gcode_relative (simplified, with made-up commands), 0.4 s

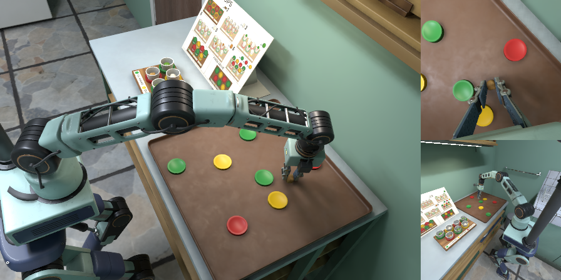R 665 -226 35, 10 18 -98, 89 -46 1, 22. Base. Camera 135 -652 918, 31 57 -76, 89 -45 4

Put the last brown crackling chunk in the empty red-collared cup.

G91 G1 X0.2 Y1.0 Z21.8 A0.0 B0.0 C0.0 S18.1
